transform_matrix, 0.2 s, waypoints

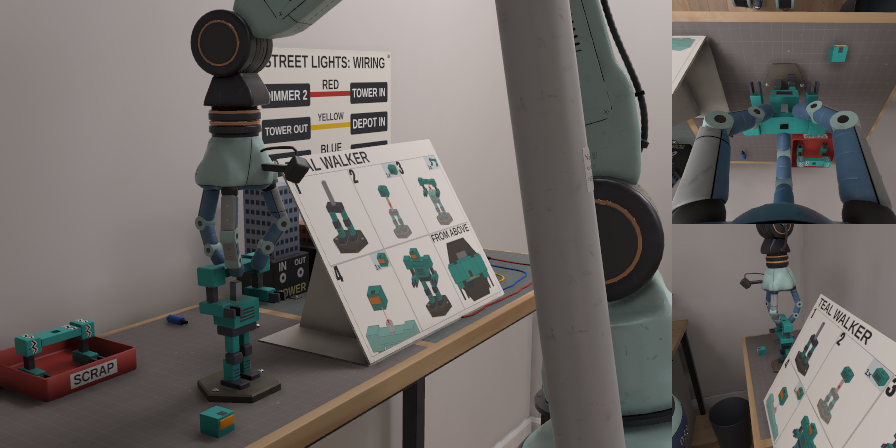R 354 107 160, 1 -1 -100, 48 88 0, 30, tips 0 -22 145, 19 9 145, -23 13 147. Base. Camera -304 788 370, 59 -79 -17, -80 -60 -1
matrix: -0.879 0.478 0.008 0.354 0.478 0.879 -0.005 0.107 -0.009 -0.001 -1.000 0.160; gripper: 0.030; thumb: 0.000 -0.022 0.145; index: 0.019 0.009 0.145; middle: -0.023 0.013 0.147
base: 0.000 0.000 0.000

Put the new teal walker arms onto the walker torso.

matrix: -0.877 0.480 0.010 0.354 0.480 0.877 -0.008 0.107 -0.013 -0.002 -1.000 0.157; gripper: 0.016; thumb: 0.000 -0.018 0.144; index: 0.013 0.009 0.143; middle: -0.014 0.008 0.144
